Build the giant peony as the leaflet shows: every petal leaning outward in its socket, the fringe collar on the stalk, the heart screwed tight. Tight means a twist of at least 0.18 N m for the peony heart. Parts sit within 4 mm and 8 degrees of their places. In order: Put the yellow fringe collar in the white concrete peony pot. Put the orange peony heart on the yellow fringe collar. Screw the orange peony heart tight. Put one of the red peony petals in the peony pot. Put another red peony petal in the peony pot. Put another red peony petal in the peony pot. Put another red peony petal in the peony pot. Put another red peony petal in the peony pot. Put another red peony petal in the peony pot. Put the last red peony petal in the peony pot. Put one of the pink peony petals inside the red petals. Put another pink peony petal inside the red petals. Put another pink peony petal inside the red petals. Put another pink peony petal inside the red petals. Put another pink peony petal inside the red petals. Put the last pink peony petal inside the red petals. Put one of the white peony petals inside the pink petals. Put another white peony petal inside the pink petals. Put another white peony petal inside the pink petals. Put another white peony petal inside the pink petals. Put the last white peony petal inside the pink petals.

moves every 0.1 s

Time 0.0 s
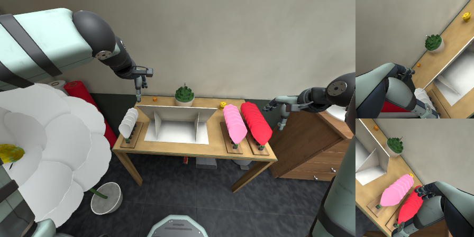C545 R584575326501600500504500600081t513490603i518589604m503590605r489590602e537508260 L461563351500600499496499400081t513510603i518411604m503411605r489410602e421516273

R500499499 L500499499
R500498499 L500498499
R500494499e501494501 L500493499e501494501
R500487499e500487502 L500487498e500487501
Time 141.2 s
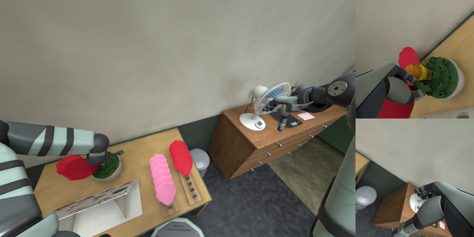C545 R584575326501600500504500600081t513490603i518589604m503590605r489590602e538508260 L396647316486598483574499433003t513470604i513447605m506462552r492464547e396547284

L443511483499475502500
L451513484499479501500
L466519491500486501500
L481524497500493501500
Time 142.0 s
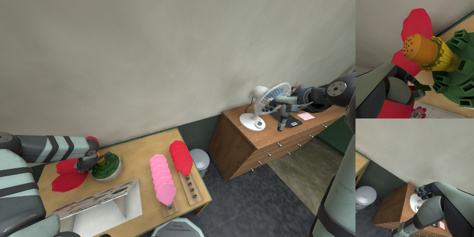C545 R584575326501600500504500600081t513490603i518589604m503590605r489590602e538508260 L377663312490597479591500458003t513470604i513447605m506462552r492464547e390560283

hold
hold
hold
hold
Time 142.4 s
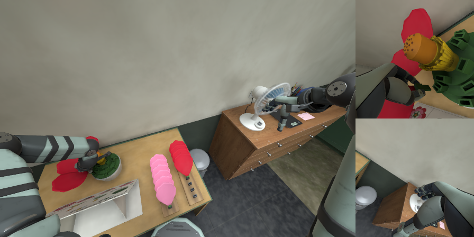C545 R584575327501600500504500600081t513490603i518589604m503590605r489590602e538508260 L377663313490597479590500457003t513470604i513447605m506462552r492464547e391560283

hold
L502498500
hold
hold
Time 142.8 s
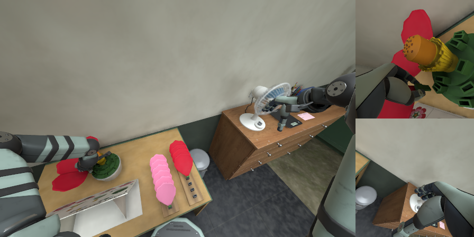C545 R584575326501600500504500600081t513490603i518589604m503590605r489590602e538508260 L377662313490597479590500457003t513470604i513447605m506462552r492464547e391559283

hold
L501500499
L501502498
L502504498501500499500
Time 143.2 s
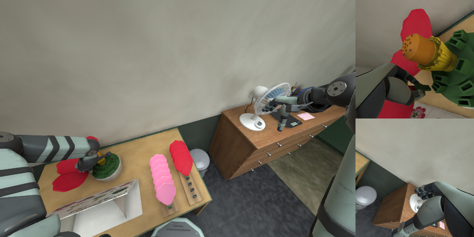C545 R584575326501600500504500600081t513490603i518589604m503590605r489590602e538508260 L377663313490597479590500457003t513470604i513447605m506462552r492464547e391560284

L502505499
L501505498
L501504499
L501504499
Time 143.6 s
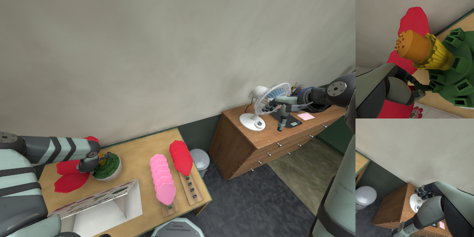C545 R584575326501600500504500600081t513490603i518589604m503590605r489590602e538508260 L378666313491598480590499457003t513470604i513447605m506462552r492464547e391561284

L501504499
L501504499
L501504499
L501504499
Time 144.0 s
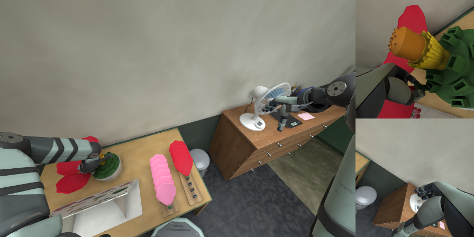C545 R584575326501600500504500600081t513490603i518589604m503590605r489590602e538508260 L377668313491598480590500457003t513470604i513447605m506462552r492464547e392563285

L501504498
L501505498
L501505499
L501504499
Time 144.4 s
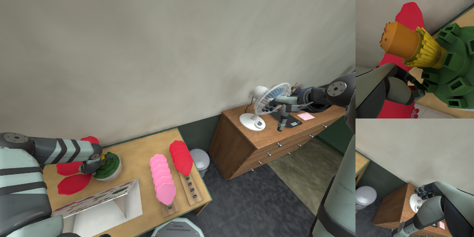C545 R584575326501600500504500600081t513490603i518589604m503590605r489590602e538508260 L377670313491598480590500457003t513470604i513447605m506462552r492464547e392564286

L501504498
L501504499
L502504499
L502503498
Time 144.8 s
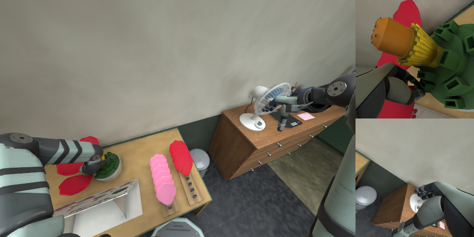C545 R584575326501600500504500600081t513490603i518589604m503590605r489590602e538508260 L377673313491598480590500457003t513469604i513446605m506462552r492464547e393566287

hold
hold
Lt501491497i502511497
Lt500497499i500504499
L501499499t500501500i500499500
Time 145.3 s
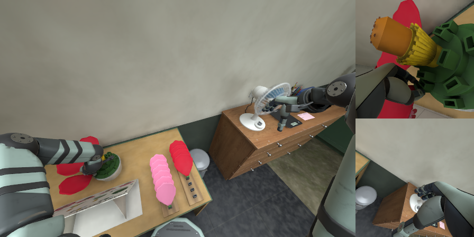C545 R584575326501600500504500600081t513490603i518589604m503590605r489590602e538508260 L378673313491598480590500457004t513470604i512445605m506462552r492464547e393566287

hold
Lt500501500
Lt500501500i500500499
L500497499t500504500i500498500
L500494499t500510500i500493500m500501503r500501502
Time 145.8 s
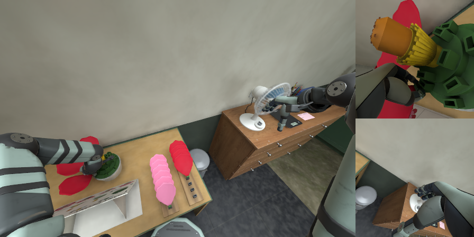C545 R584575326501600500504500600081t513490603i518589604m503590605r489590602e538508260 L378672313491598480590499457007t513472604i512443605m506462552r492464547e393566287

L501486499t500513500i500490500m500502506r500501504
L501477499t500514501i500489500m500502506r500501505
L500468499i500494500m499501506r500501505
L501463499t500506500i500498500m499500504r500501504
